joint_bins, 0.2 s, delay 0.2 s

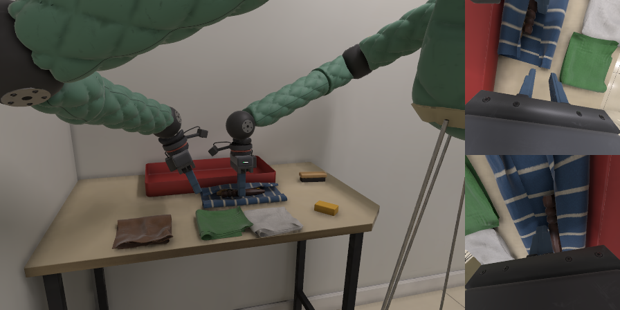R joints 69 21 -105 95 72 -68 18, 646 66 24, -9 5 -100, 88 -47 -10, 0. L joints 61 50 -89 99 88 -64 -71, 686 207 67, -17 -33 -93, -90 44 1, 28. Torso joints 865. Base. Camera -55 697 417, 73 -62 -28, -65 -76 0

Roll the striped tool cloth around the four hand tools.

128 128 128 127 128 128 127 0 128 128 128 128 128 128 128 65 128 128 128 128
